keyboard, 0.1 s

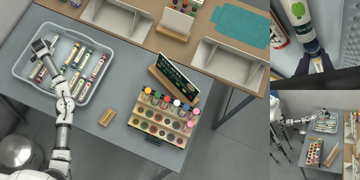R -384 1611 874, -1 91 41, -90 -19 40, 28. Base. Camera 2494, 7 93 37, 100 -7 0

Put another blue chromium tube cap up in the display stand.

> d1 r17 s2 x28
